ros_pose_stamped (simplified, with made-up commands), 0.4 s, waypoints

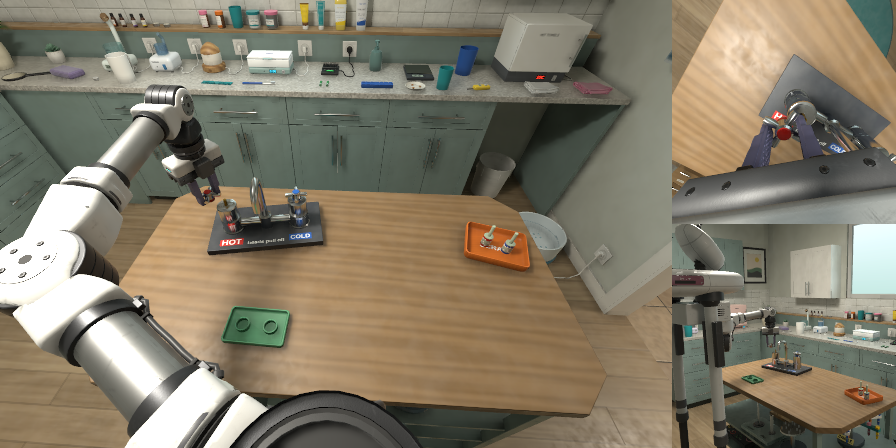R 819 257 1000, 1 -1 -100, 73 -68 1, 33. Base. Head -4 46. Camera 251 -6 1461, 70 -5 -72, -8 -100 0
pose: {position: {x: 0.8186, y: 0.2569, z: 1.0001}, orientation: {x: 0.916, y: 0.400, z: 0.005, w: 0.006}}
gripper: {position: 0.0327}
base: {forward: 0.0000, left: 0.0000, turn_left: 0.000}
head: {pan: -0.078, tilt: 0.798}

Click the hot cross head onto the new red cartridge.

pose: {position: {x: 0.8339, y: 0.2301, z: 0.9994}, orientation: {x: 0.916, y: 0.400, z: 0.005, w: 0.006}}
gripper: {position: 0.0240}
